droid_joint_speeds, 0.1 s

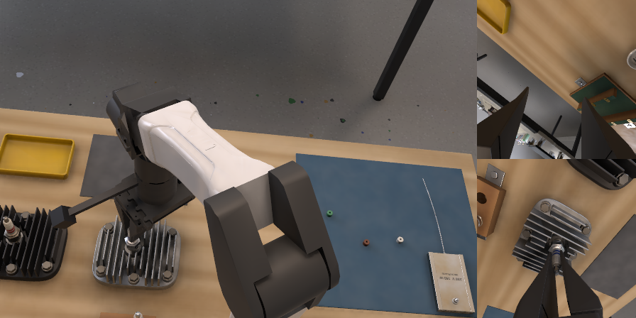R joints 36 1 116 64 90 82, 248 -111 69, 0 0 -100, 72 69 0, 11. L joints -17 -17 123 48 72 15, 328 316 120, 49 -17 -85, -36 85 -38, 75. Camera -124 -212 832, 57 -5 -82, 9 -99 12

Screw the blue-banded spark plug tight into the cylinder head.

[0.03, -0.29, 0.28, 0.01, -0.02, 1.81, 0.90, 0.00, 0.00, 0.00, 0.00, 0.00, 0.00, 0.00]
